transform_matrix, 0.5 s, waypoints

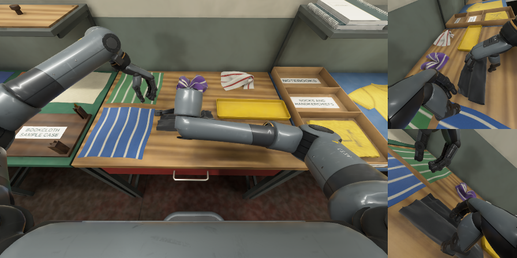R 506 36 828, -2 1 -100, 100 5 -2, 57, tips 16 10 124, 27 84 125, 6 84 125, -16 84 121. L 563 188 897, -40 0 -92, -64 71 28, 21, tips 17 -28 124, 25 -66 125, 6 -66 125, -14 -66 121. Base. Head 0 55. Camera 122 0 1306, 57 0 -82, 0 -100 0
right matrix: -0.045 0.999 -0.018 0.506 0.999 0.045 0.006 0.036 0.006 -0.017 -1.000 0.828; gripper: 0.057; thumb: 0.016 0.010 0.124; index: 0.027 0.084 0.125; middle: 0.006 0.084 0.125; ring: -0.016 0.084 0.121
left matrix: -0.653 -0.644 -0.398 0.563 -0.702 0.712 0.000 0.188 0.284 0.279 -0.917 0.897; gripper: 0.021; thumb: 0.017 -0.028 0.124; index: 0.025 -0.066 0.125; middle: 0.006 -0.066 0.125; ring: -0.014 -0.066 0.121
base: 0.000 0.000 0.000
head: -0.001 0.959

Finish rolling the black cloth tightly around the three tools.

right matrix: -0.032 0.999 0.001 0.506 0.999 0.032 0.004 0.039 0.004 0.002 -1.000 0.816; gripper: 0.075; thumb: 0.017 0.001 0.124; index: 0.028 0.093 0.125; middle: 0.006 0.093 0.125; ring: -0.017 0.093 0.121
left matrix: -0.653 -0.644 -0.398 0.562 -0.702 0.712 0.000 0.188 0.284 0.279 -0.917 0.897; gripper: 0.022; middle: 0.006 -0.065 0.125
